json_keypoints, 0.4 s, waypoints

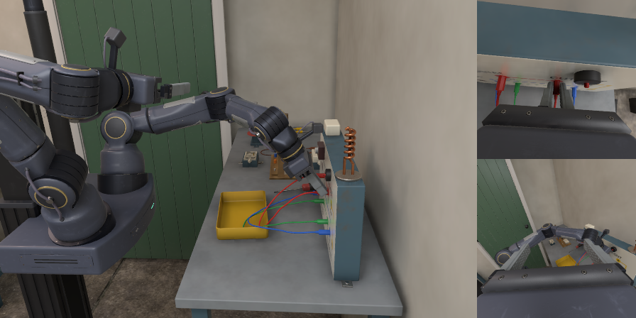R 329 -205 486, 32 94 -13, 94 -33 -12, 110. L 679 -35 164, 58 -1 -82, -1 -100 0, 13. Base. Camera 573 -1003 625, -11 93 -36, 99 9 -5
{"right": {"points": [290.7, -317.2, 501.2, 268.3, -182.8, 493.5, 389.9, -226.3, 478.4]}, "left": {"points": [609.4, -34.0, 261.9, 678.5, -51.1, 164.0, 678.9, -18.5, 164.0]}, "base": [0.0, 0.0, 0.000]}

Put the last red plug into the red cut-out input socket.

{"right": {"points": [290.9, -317.2, 501.2, 268.5, -182.8, 493.3, 390.1, -226.3, 478.4]}, "left": {"points": [608.4, -33.7, 262.2, 677.3, -58.8, 164.2, 678.0, -11.1, 164.1]}, "base": [-0.3, -0.9, 0.000]}
